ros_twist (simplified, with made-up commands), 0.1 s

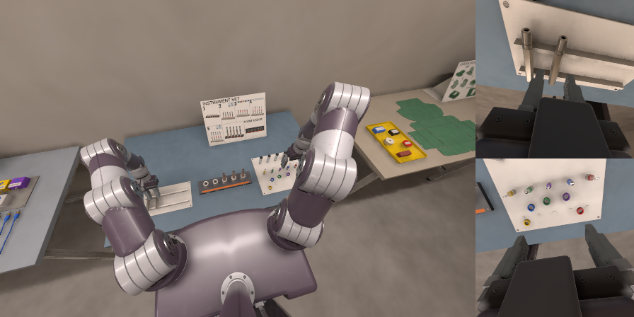R 358 -385 189, -1 0 -100, 2 -100 0, 94. L 399 357 60, -37 0 -93, 0 -100 0, 34. Base. Camera 11 -16 888, 53 -12 -84, -23 -97 0

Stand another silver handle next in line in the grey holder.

right_twist: {linear: {x: 0.000, y: 0.000, z: 0.000}, angular: {x: 0.00, y: 0.00, z: 0.00}}
right_gripper: {position: 0.094}
left_twist: {linear: {x: -0.008, y: 0.002, z: -0.097}, angular: {x: 0.03, y: 0.16, z: 0.01}}
left_gripper: {position: 0.034}
cmd_vel: {linear: {x: 0.000, y: 0.000}, angular: {z: 0.00}}
